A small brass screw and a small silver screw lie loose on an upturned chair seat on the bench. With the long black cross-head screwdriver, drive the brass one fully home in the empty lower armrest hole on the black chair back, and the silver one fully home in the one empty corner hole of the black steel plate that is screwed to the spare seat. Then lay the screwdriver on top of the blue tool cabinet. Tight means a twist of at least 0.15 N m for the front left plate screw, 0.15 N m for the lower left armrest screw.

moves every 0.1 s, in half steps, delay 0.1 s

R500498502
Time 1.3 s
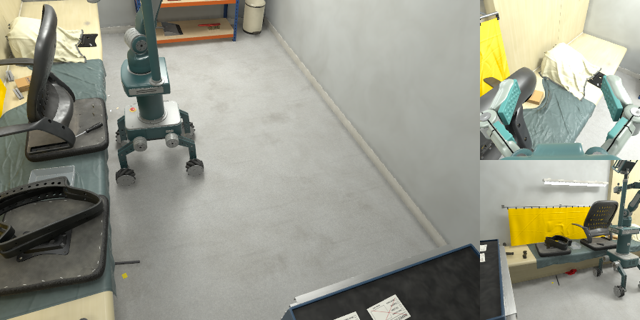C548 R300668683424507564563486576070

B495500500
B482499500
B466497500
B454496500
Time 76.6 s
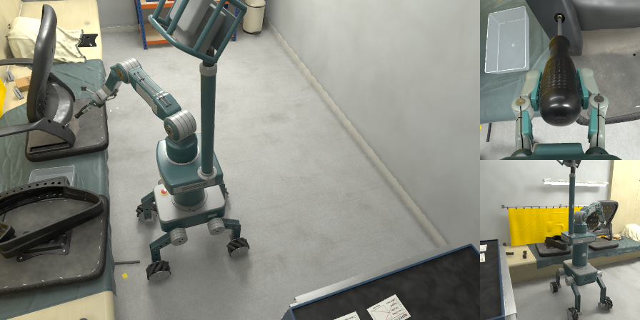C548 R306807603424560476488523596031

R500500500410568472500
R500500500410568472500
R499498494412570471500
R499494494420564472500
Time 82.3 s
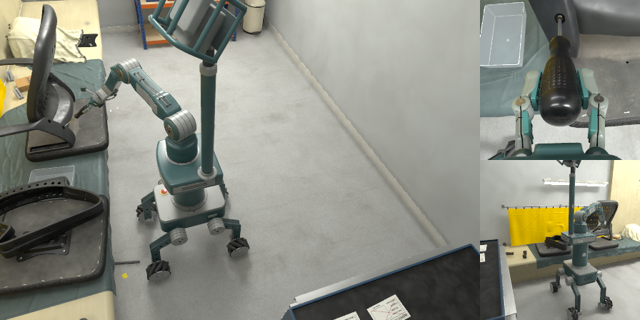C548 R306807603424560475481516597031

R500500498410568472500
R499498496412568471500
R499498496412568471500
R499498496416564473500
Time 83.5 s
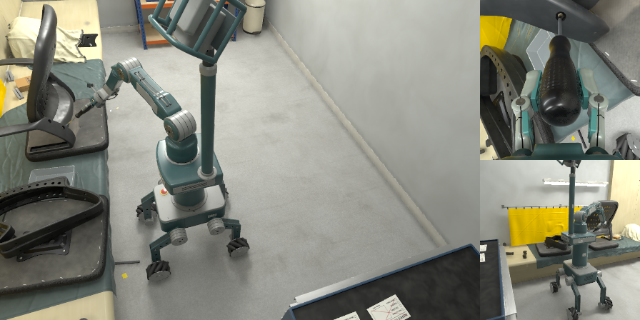C548 R307806603424560475519558579031

R502496500587432529500
R502496500587432529500
R504498497589432531500
R504498499587432531500
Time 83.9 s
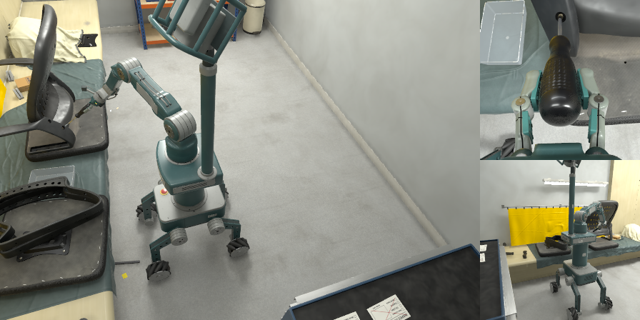C548 R307806603424560475466496594031

R502494500588430529500
R502496500587432529500
R501494496588432529500
R502496500587432529500
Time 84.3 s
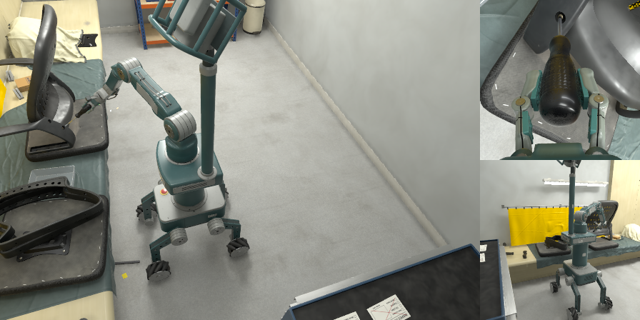C548 R307806603424559475436437544031

R502494498588432529500
R504498499589432531500
R502496500587432529500
R502496502588430529500
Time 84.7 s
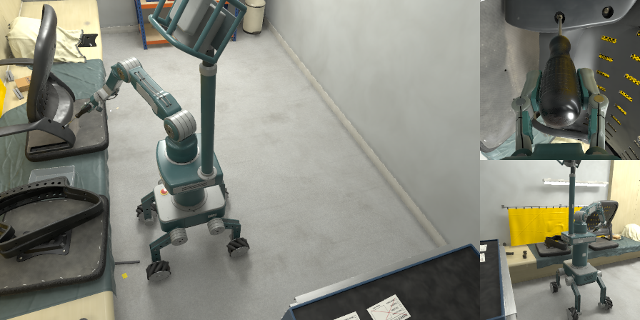C548 R307806603423559475450421465031

R502494498588432529500
R504498499587432531500
R502496500587432529500
R502496502582436528500
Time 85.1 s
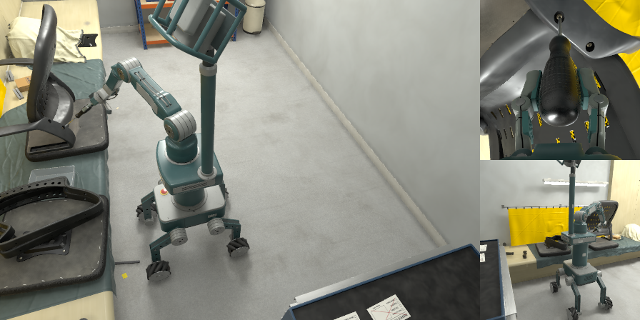C548 R307807603424559475505467406031

R500494498553460517500
R502494498519486506500
hold
hold
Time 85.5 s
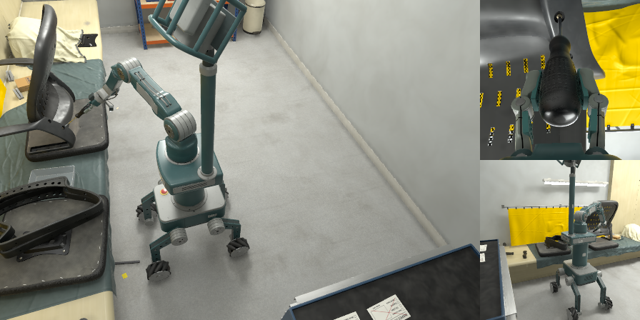C548 R307806603424560475530499405031

R494502499
R490506497494504499500
R493504495464528489500
R500502498431554479500
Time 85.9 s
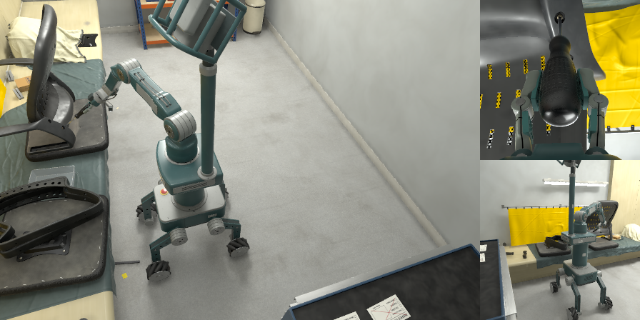C548 R306807603424560475529497404031

R499500496416568473500
R499500496412570471500
R497498496411570469500
R501500494412570471500
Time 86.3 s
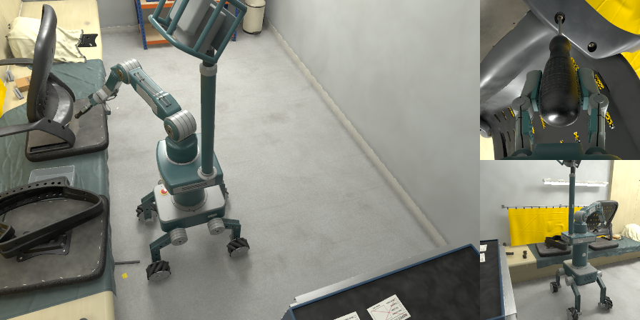C548 R306807603424559475476438426031

R499498496413568471500
R498498500409568470500
R499500496410570472500
R501498492412572471500
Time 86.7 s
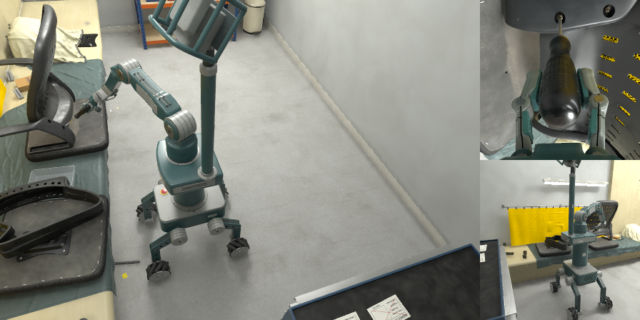C548 R306807603424559474439421498031

R497496494413568469500
R497498496412568471500
R500500498410570472500
R498498498412568471500
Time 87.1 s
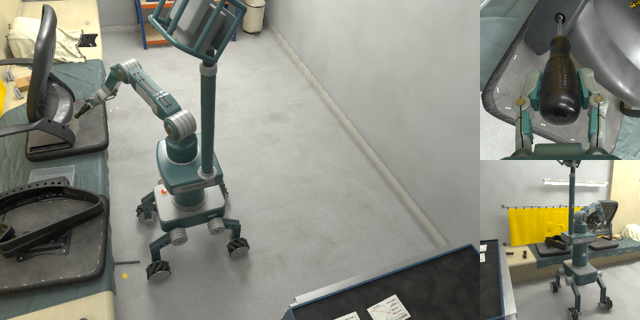C548 R306807603424560475441451564031

R498500500410568472500
R499498496412570471500
R499500496410570472500
R497500496412568471500
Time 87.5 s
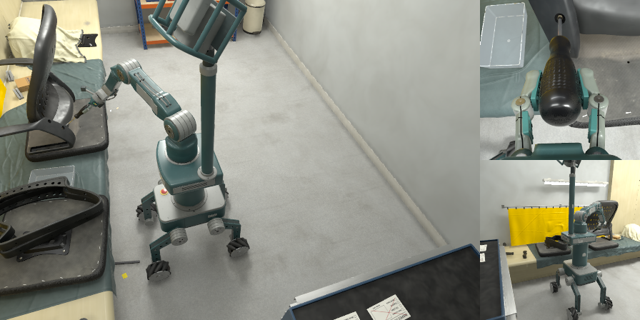C548 R306807603424560475481517597031

R499500496412568471500
R499500496412568471500
R499500496412568471500
R500498498416564473500
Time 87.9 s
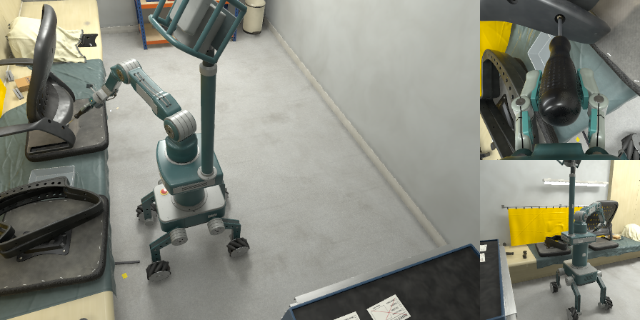C548 R306807603423559476534570563031

R506494499445540483500
R510488501485510496500
R510490501532474512500
R506494501568446523500
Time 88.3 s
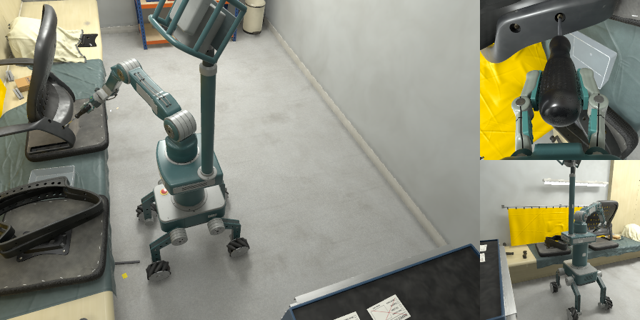C548 R307806604424559475555580524031

R503494496584436527500
R501492494588434529500
R501494496588432529500
R500496502587430529500
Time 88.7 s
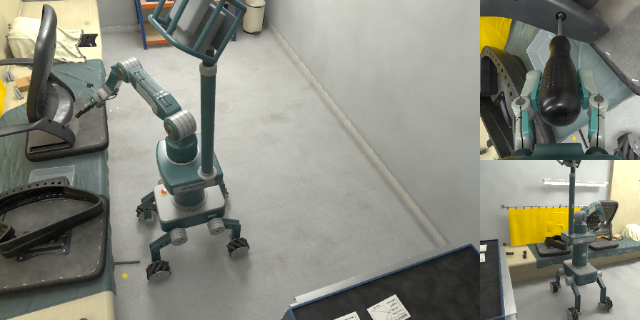C548 R307806603424560475520558579031

R502498502587430531500
R504498499587432531500
R504496497589432531500
R502494498588432529500
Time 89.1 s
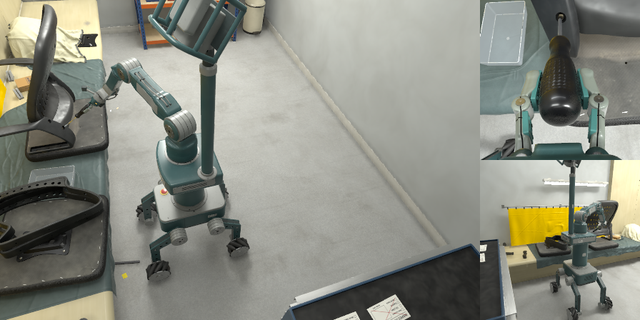C548 R307807603424559475466497594031

R504496497588432529500
R504496497588432529500
R502496500587432529500
R500494502587430529500
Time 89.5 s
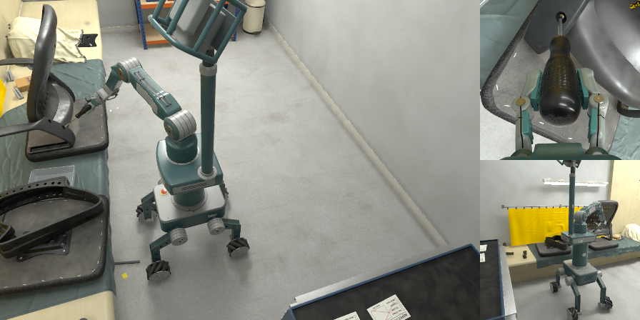C548 R307806603424560475436432536031

R502496498588432529500
R504498497589432531500
R504498499587432531500
R502496502587432529500
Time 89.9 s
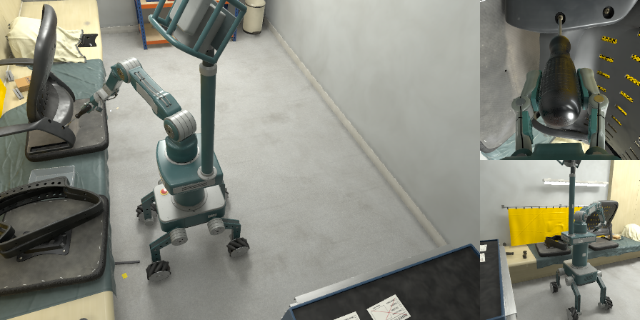C548 R307807603424560475450421464031

R502494500588432529500
R502494500588432529500
R500496502587432529500
R500496502580436528500
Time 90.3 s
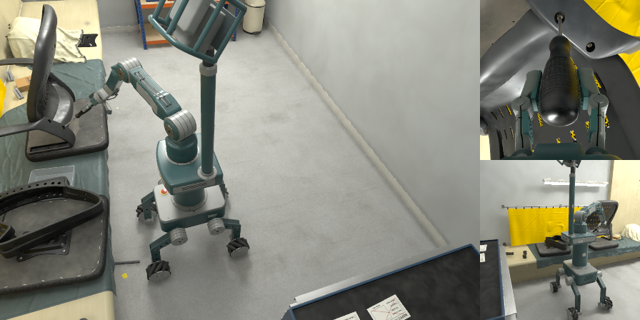C548 R307807603424560475498460409031

R502496498553460517500
R502494498519486506500
hold
hold
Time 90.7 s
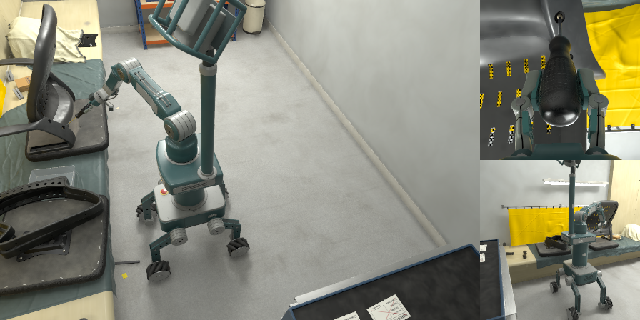C548 R307807603424560475530499405031

R496502499
R492508497494504499500
R493506495464528489500
R499500496433554479500
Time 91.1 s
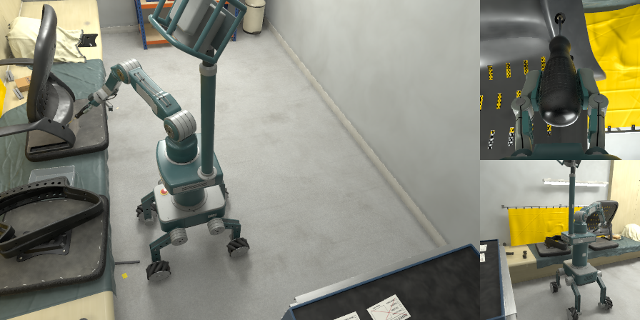C548 R306808604424560474527493404031

R501500494416568473500
R499500496412570471500
R498498498411568469500
R497496496413568469500
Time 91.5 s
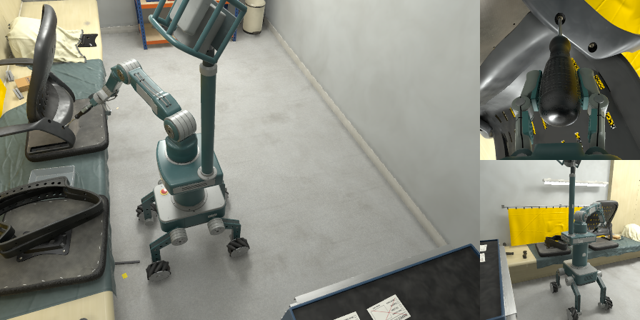C548 R306808603423559474476437426031

R497498496411570469500
R497498496411570469500
R499498492413570471500
R499498492413570471500
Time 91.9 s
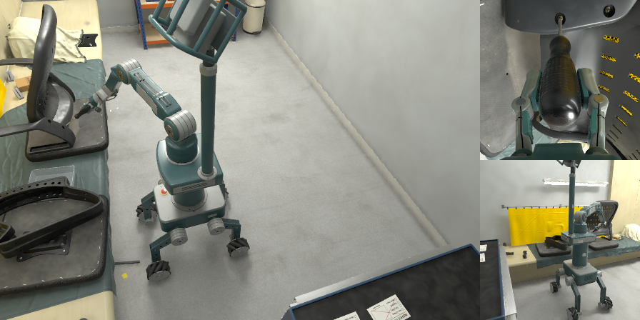C548 R306808603424559474442420488031

R497498496411568469500
R496498499409568470500
R499498494412570471500
R500500498412568471500
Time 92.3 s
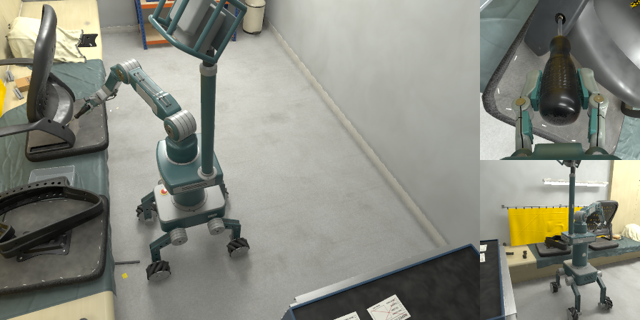C548 R305807603424560475441452565031

R497498496412568471500
R497500496412568471500
R497496494411570469500
R499500496410570472500
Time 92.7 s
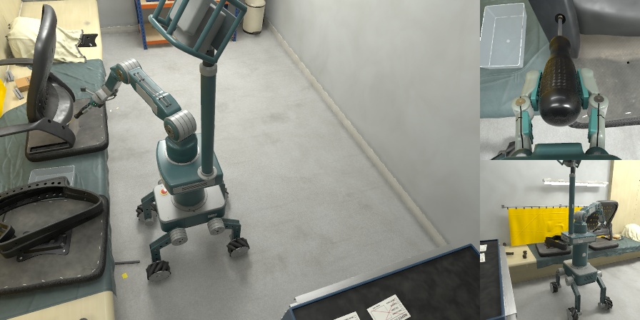C548 R305807603424560475488525596031

R498500500410568472500
R498500498410568472500
R497500496412568471500
R499498496418564472500
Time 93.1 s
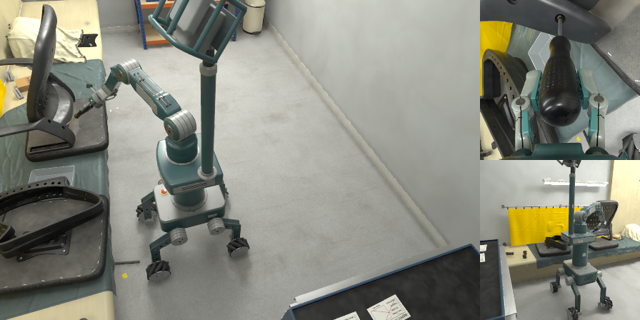C548 R305807603424560475534570562031

R504494499447540483500
R510488501485510496500
R510490501532474512500
R506492501568446523500
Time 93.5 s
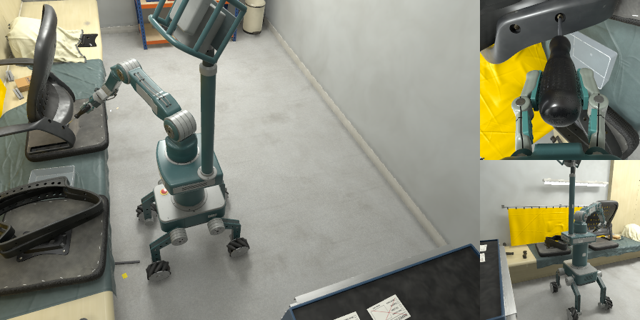C548 R306806603424560475555580523031

R504496497585434529500
R501494496587434529500
R501496496587434529500
R501494496588432529500
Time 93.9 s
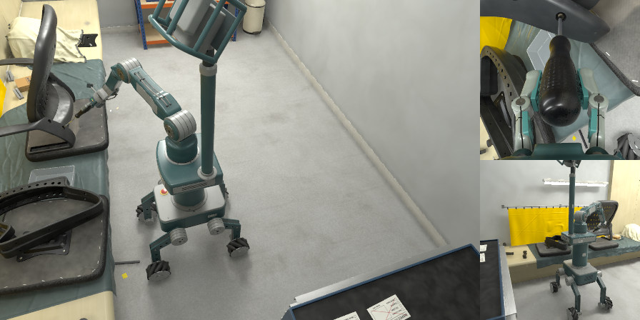C548 R307806603424559475520559578031

R504496497587432529500
R502494500588430529500
R504496499587432529500
R504498499587432531500
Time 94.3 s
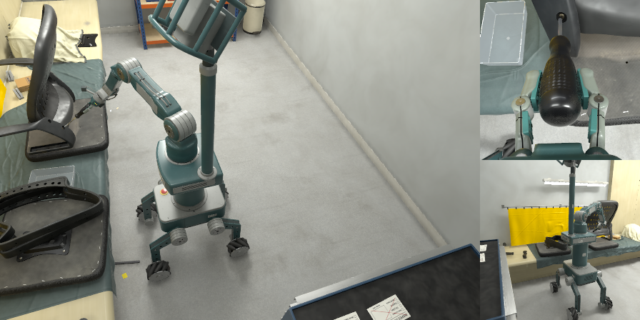C548 R307806603424560475467497594031

R504498499587432531500
R502496498588432529500
R502496498588432529500
R504496497588432529500
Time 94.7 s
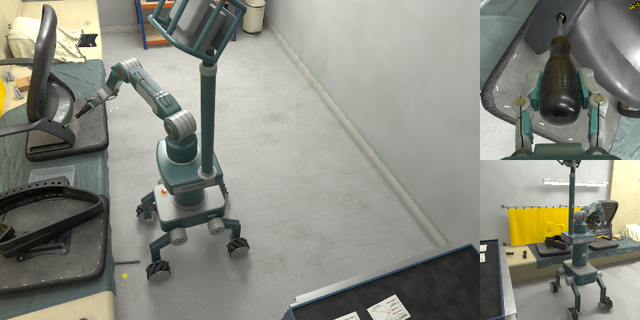C548 R307807603424560475436432535031

R504496501587432529500
R502496502587432529500
R502496500588432529500
R502496500588432529500
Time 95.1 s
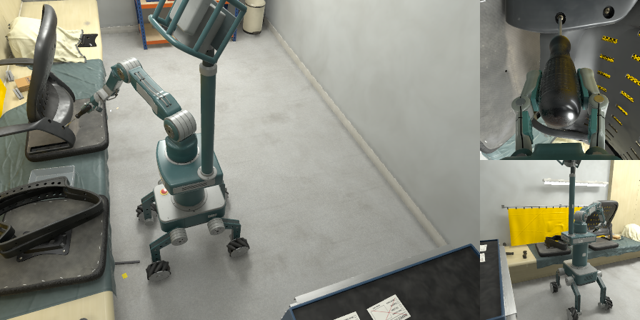C548 R307807603424560475450421465031

R502496502587432529500
R502496502587432529500
R500494498588432529500
R500496502580436528500
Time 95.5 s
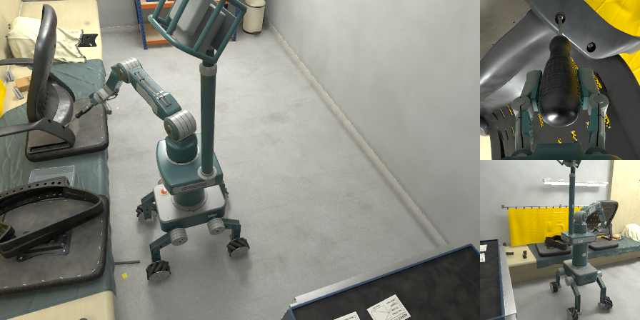C548 R307807603424560475498459409031

R502496502551460518500
hold
R501496496504498501500
hold
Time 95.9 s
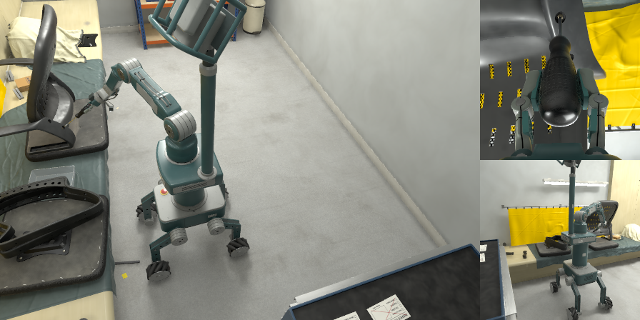C548 R307807604424560475530498404031

hold
R496500497
R490504497494504499500
R493504495464528489500
